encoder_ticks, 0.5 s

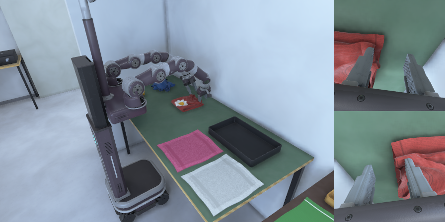R joints -3 78 -6 61 -149 -40 71, 644 -89 834, 19 34 -92, -98 5 -18, 50. L joints -6 81 -5 48 27 46 -106, 659 56 837, 17 -34 -92, 98 -4 19, 50. Torso joints 723. Base. Camera -292 -1237 1629, 40 76 -52, 86 -51 -7
2019,2931,1975,2745,356,1598,2852,50,1982,2974,1995,2596,2353,2570,845,50,723,0,0,2048

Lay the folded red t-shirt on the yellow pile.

2021,2938,1979,2721,415,1675,2769,50,1981,2984,1997,2568,2390,2492,793,50,723,0,0,2048
